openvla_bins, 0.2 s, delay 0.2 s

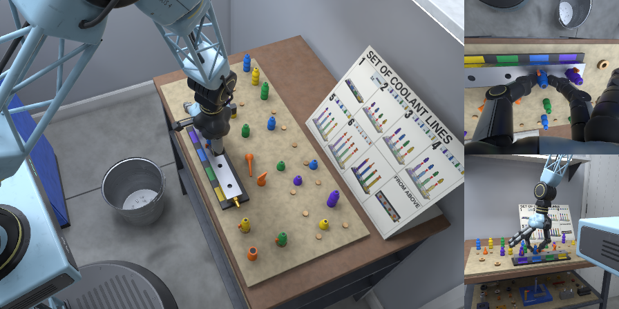R -59 -38 1082, -6 44 90, -35 -85 39, 15, tips 0 -19 175, 30 126 155, 0 19 177, -30 126 156. Base. Camera 957, 0 -56 -83

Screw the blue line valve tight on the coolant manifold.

127 128 128 128 166 184 0 128 128 128 128 128 128 128 128 128 128 128 128 128 128 128
